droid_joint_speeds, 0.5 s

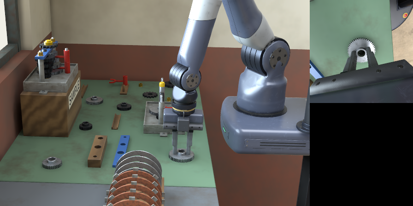R joints -29 40 124 -1 16 121, 302 136 23, 0 0 -100, -100 2 0, 27. Torso joints 575. Camera 368 1437 669, 1 -93 -36, -100 -2 2

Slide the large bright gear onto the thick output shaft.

[0.11, -0.45, 0.03, 0.01, 0.43, -0.12, 0.84, 0.000]
